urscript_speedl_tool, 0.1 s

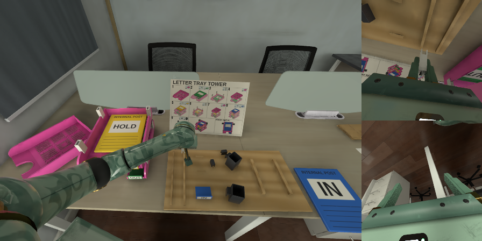R 345 680 -88, 14 91 39, -94 1 33, 110. L 11 567 413, 1 90 43, -100 0 1, 15. Base. Head 20 44. Camera 1405, 0 69 72, 100 0 0

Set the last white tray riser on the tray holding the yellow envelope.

speedl(in_tool([0.000, 0.000, 0.000, 0.00, 0.00, 0.00]), a=5) # right
rq_move(0) # right
speedl(in_tool([-0.022, 0.178, -0.110, 0.00, 0.17, -0.22]), a=5) # left
rq_move(255) # left
set_base([0.000, 0.000, 0.00])
set_head([0.00, 0.00])
